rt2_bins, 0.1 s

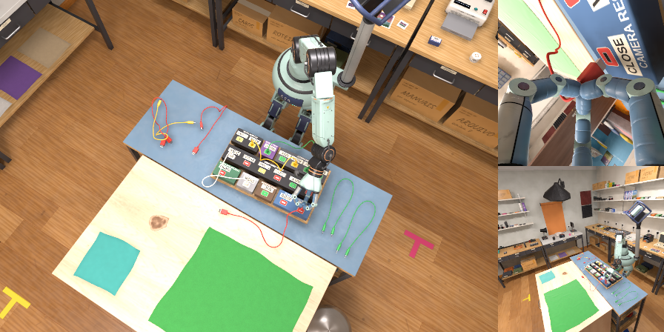R 586 333 100, 78 14 -61, -38 88 -28, 0, tips 0 -8 134, 6 3 131, -6 7 135. Base. Camera 1095 351 1626, -34 -18 -92, -52 85 2

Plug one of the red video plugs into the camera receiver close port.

0 128 127 128 128 126 132 255 128 128 128 128 128 128 128 128 128 128 128 128
